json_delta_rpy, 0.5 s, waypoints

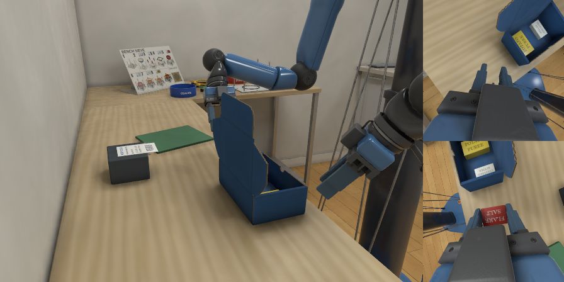R 490 -209 127, 16 55 -82, 96 -28 0, 54. L 538 242 151, 34 -48 -81, -82 -58 0, 30. Base. Camera 969 592 432, -45 -82 -35, -88 48 -1

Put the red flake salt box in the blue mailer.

{"right": {"position": {"x": 25.6, "y": 205.1, "z": -12.6}, "rotation": {"roll": 0.5, "pitch": 0.1, "yaw": 6.1}, "grip": 0.55}, "left": {"position": {"x": 0.2, "y": 0.2, "z": -0.2}}, "base": {"forward": 0.1, "left": -0.1, "turn_left": 0.0}}
